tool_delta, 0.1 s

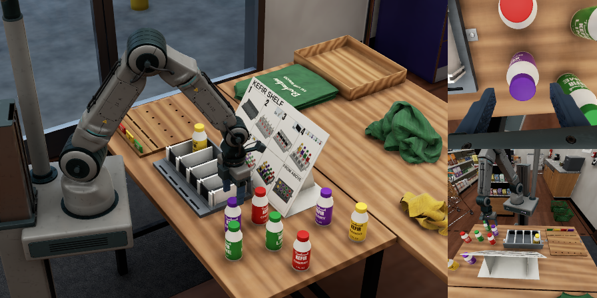R 23 1304 1617, 0 100 0, 52 0 -85, 64. Base. Camera 1438, 0 58 82, 100 0 0

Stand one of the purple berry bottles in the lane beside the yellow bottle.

R500500506500500500500 B500500500
